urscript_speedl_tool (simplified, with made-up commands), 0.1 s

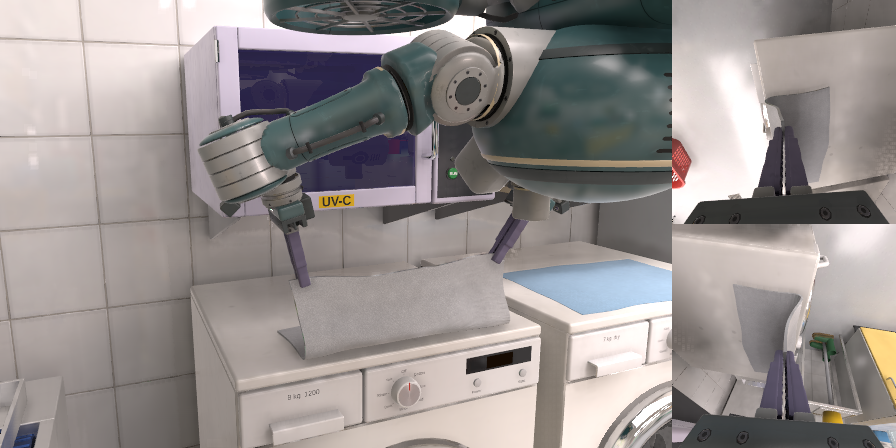R 299 252 1010, -53 84 -12, 37 10 -92, 3. L -57 251 869, 19 96 18, -36 -10 93, 3. Camera 394, 0 18 98, 100 1 0

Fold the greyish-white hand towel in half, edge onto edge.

right: speedl(in_tool([0.089, -0.126, 0.116, 0.35, 0.00, -0.21]), a=5)
right: rq_move(255)
left: speedl(in_tool([0.019, 0.119, 0.153, -0.49, 0.00, 0.15]), a=5)
left: rq_move(255)
